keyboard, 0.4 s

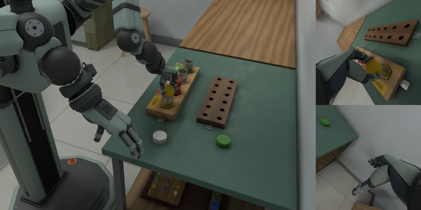R -74 436 424, 0 100 0, 93 0 -36, 81, tips 13 -10 103, 18 89 104, 3 90 105, -11 90 102. L 50 565 830, 1 100 0, -65 1 -76, 39, tips 14 -13 105, 20 -65 106, 5 -65 105, -9 -36 47. Base. Camera 667, 2 61 79, 100 -3 0

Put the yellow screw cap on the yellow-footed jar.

L> f5 s1 q23 x15
